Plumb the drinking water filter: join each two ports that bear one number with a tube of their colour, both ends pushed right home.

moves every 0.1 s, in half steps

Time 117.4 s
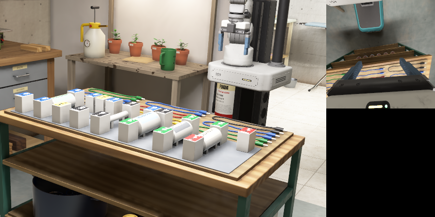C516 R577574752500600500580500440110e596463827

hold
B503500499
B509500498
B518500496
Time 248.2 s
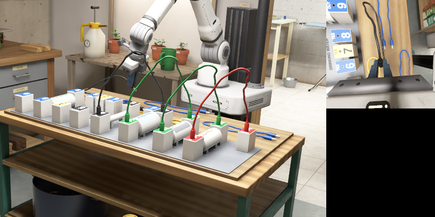C516 R475607714482591536555478581013e529499754

R534478481521482525500
R532480479519478526500
R529480476515476527500
R526480474513476527500
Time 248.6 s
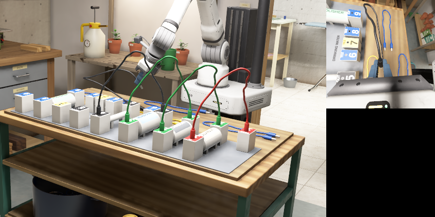C516 R481602709459581543546478586013e538498750

R523482469509474527500
R520484466507472525500
R515484461503472526500
R510486458501470527500
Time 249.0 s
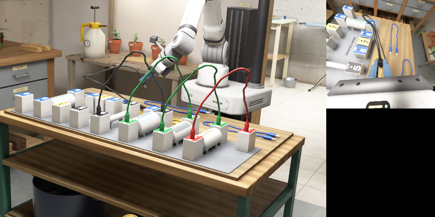C516 R485599702436569535531482593013e546497748

R504488453498470525500
R498490453496470524500
R489494449494470524500
R480498449492470525500
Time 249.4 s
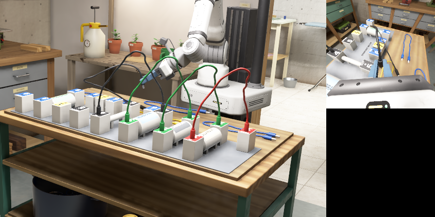C516 R484597691419556516512489599013e550498745

R472502449492470523500
R467506453489468520500
R467512459488468518500
R468520465490468515500
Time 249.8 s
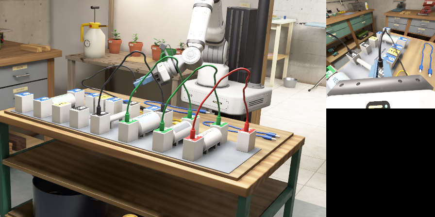C516 R477599681411545493490497600013e548500742

R478530473492474510500
R487534483495480505500
R494526493497488503500
R498514499
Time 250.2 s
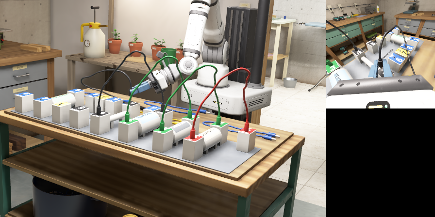C516 R475605678411541480478500598013e544503739

hold
hold
R500500500
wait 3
R498504501
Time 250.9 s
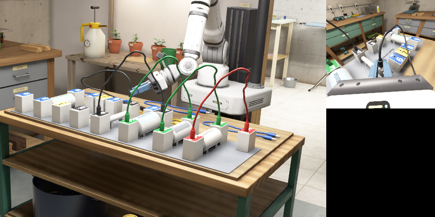C516 R475606678411541480478500598013e544504739

R496510501501500502500
R498516501
R500518500
R500520500
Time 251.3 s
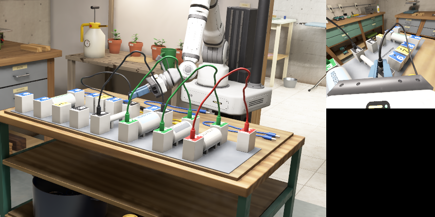C516 R475609678411540480478500598013e543506736

R500522500
R500524500501500498500
R500526500501500496500
R502528499502500493500
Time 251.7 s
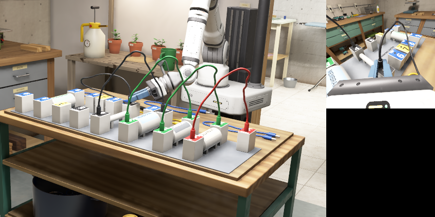C516 R474612678410540480478501598013e543508734

R502536499504500491500
R502532499
R502526499502498491500
R500510500501498496500
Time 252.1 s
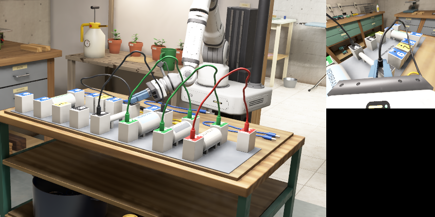C516 R475613678411541480478500598013e542509733

R499494498500498500500
R499492498500500500500
hold
hold
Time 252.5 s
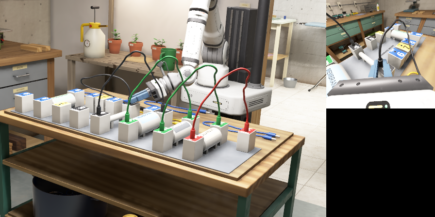C516 R475613678411541480478499598013e543508734

hold
hold
R500490500499500502515
hold
hold
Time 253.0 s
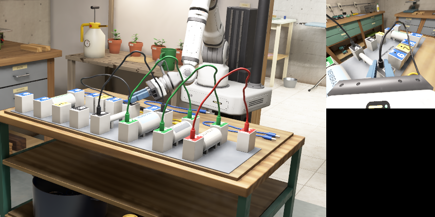C516 R474612678411541480478500598024e543508735

R500500500
hold
hold
R502498501
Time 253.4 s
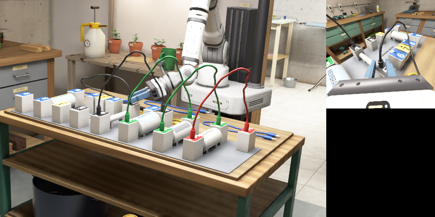C516 R474612678411540480478500598028e543508734

R509496502
R518492506
R534484512504500499500
R546480517509502496500
